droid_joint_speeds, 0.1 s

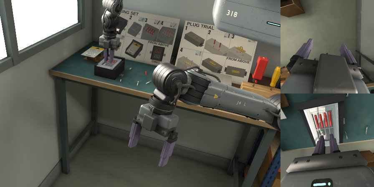R joints 22 110 -101 99 -12 9 60, 49 -671 91, 0 0 -100, -41 91 0, 19. L joints 27 -5 -48 87 22 -100 26, 512 -46 165, 27 3 -96, 1 -100 -3, 94. Torso joints 542. Base. Camera 964 244 659, -69 -52 -51, -64 76 10

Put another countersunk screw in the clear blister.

[0.13, 0.15, -0.31, 0.84, 0.16, -0.72, -0.22, 0.73, 0.00, -0.01, 0.00, -0.01, 0.00, 0.00, 0.00, 0.00, 0.000, 0.000, 0.000, 0.00]
